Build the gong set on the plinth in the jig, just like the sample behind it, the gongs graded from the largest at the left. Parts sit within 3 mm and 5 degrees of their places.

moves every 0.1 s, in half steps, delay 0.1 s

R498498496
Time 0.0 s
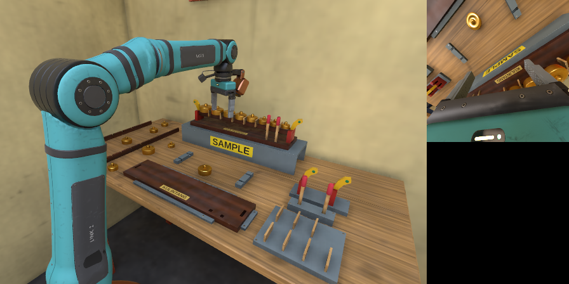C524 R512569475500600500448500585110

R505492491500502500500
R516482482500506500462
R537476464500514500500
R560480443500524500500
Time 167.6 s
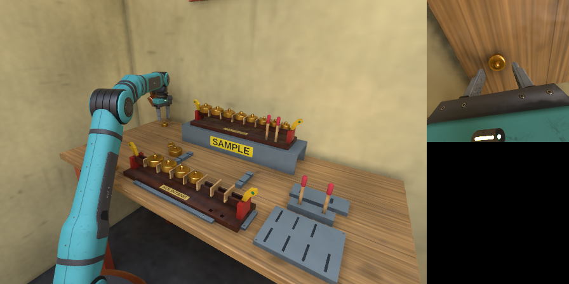C524 R429612580500600500444500417059

hold
hold
R501506497
R501516497
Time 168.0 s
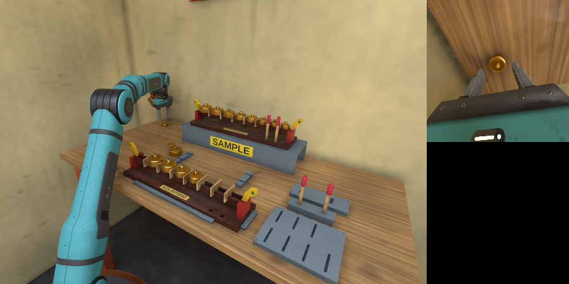C524 R429612579500600500444500417059

R501530497
R500540496
R500540496
R500532496
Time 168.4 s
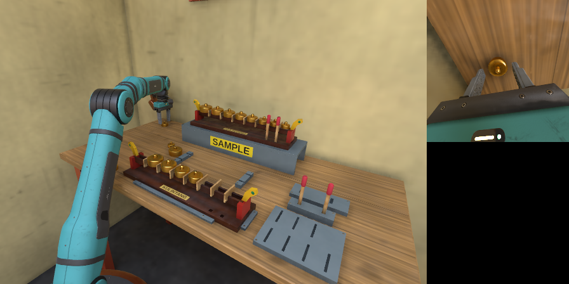C524 R429618579500600500444500417059

R499518498
R499508498
R499500498
hold
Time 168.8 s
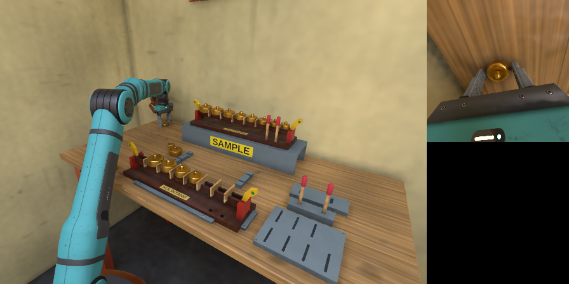C524 R429621579500600500444500417059

R499496498500500500460
R499496498500500500460
R499496498500500500460
R499496498500500500460
R498496496500500500490
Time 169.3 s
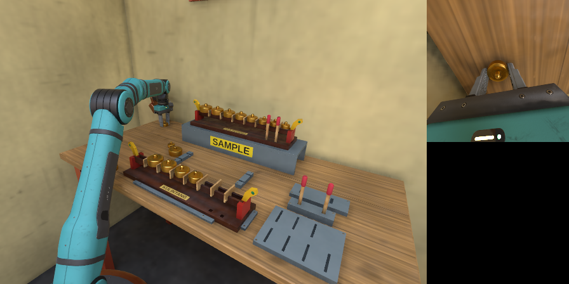C524 R429621579500600500444500417042

R500496496500500500490
R500488496500500500490
R501472497
R503456481
R509446455
R518444420
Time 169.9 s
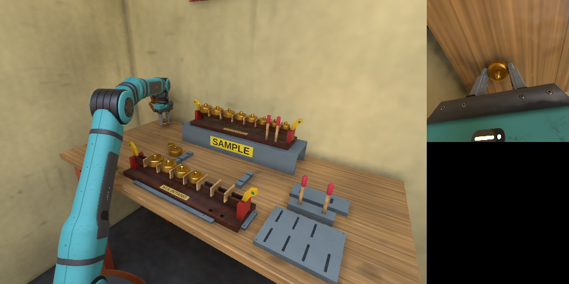C524 R429617578500600500444500417042

R526446393
R529452376
R532456366
R533460364500500500500
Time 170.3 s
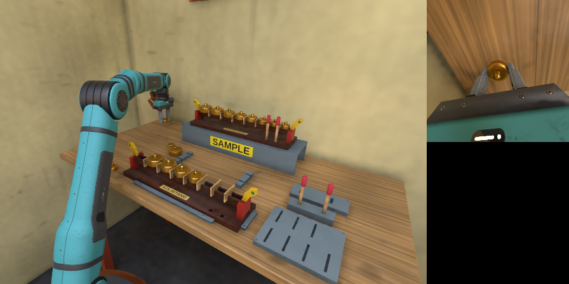C524 R434609561500600500444500417042

R536462362
R538466361
R538466361
R541468363
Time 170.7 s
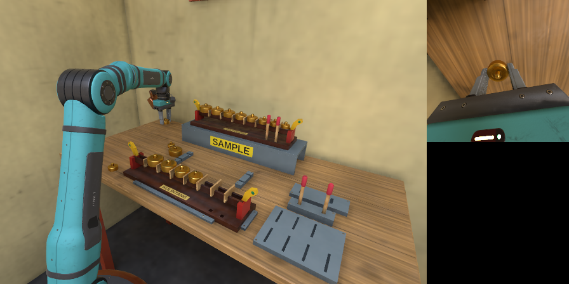C524 R440604539500600500444500417042

R541470363
R543472364
R543472364
R545472363
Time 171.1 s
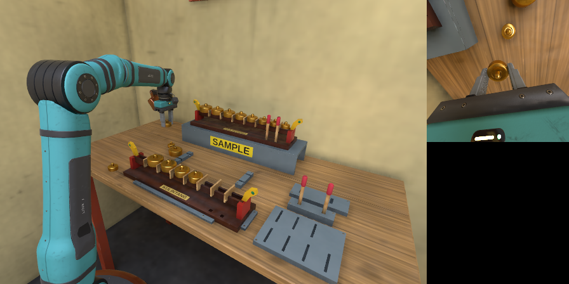C524 R446600519500600501444500417042

R546474365
R548476364
R550478365
R550478365
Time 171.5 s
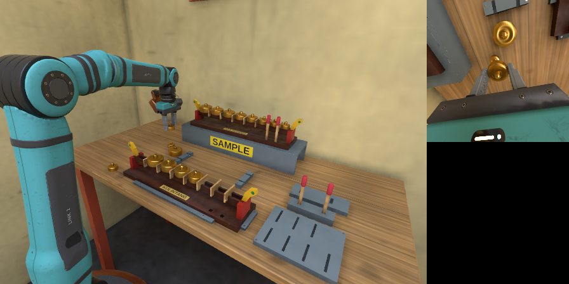C524 R454596497500600501444500417042

R552478364
R553480366
R555480365
R556482367
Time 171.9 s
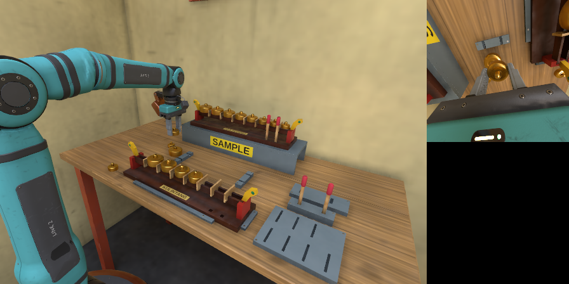C524 R464592472500600501444500417042

R558484366
R560486367
R561486369
R563488368
